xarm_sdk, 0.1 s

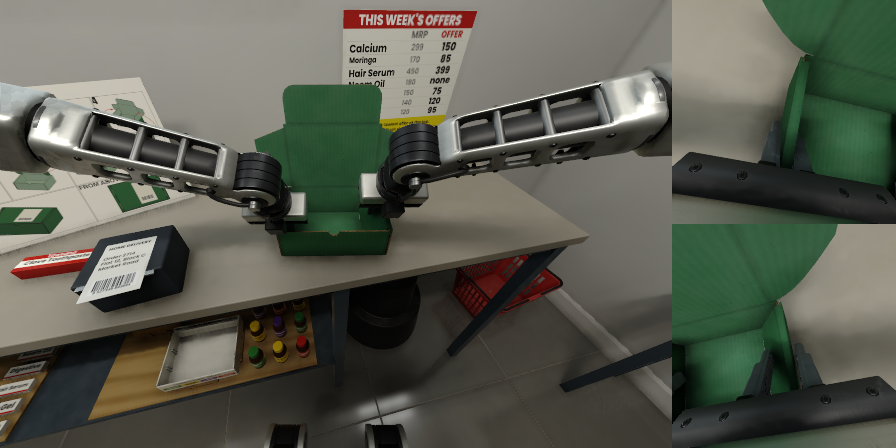R 505 -94 63, 55 2 -84, 2 -100 -1, 30. L 499 111 24, 52 1 -85, 2 -100 0, 9. Base. Head 0 42. Camera 121 0 363, 74 0 -67, 0 -100 0
right.set_servo_cartesian([505.0, -93.7, 63.1, -179.2, -33.2, 0.9])
right.set_gripper_position(233)
left.set_servo_cartesian([499.1, 111.3, 24.1, -179.9, -31.5, 1.1])
left.set_gripper_position(69)
base.move(0.0, 0.0, 0.0)
head.move(0.1, 42.1)

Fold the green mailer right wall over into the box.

right.set_servo_cartesian([507.1, -94.5, 61.1, -180.3, -32.8, 1.0])
right.set_gripper_position(231)
left.set_servo_cartesian([502.0, 112.4, 9.0, -180.1, -32.6, 1.3])
left.set_gripper_position(0)
base.move(-0.1, 0.0, 0.0)
